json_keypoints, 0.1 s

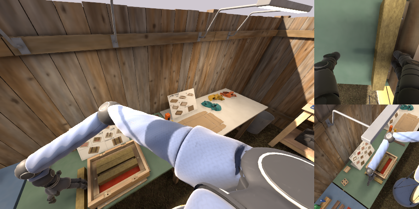R 581 366 63, 1 0 -100, 1 -100 0, 151, tips 0 -87 177, 15 86 178, -15 86 178. Base. Camera 135 -41 936, 71 -38 -60, -47 -88 0
{"arm": {"points": [580.4, 365.7, 182.7, 580.1, 451.4, 62.9, 582.3, 280.6, 62.6], "thumb": [0.0, -87.3, 176.5], "index": [15.2, 85.9, 177.9], "middle": [-15.2, 86.0, 178.0]}, "base": [0.0, 0.0, 0.000]}

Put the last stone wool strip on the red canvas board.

{"arm": {"points": [580.7, 367.5, 181.9, 580.3, 452.9, 62.0, 582.5, 282.5, 61.8], "thumb": [0.0, -88.2, 176.2], "index": [15.2, 85.2, 177.9], "middle": [-15.2, 86.0, 177.9]}, "base": [0.1, 0.0, 0.000]}
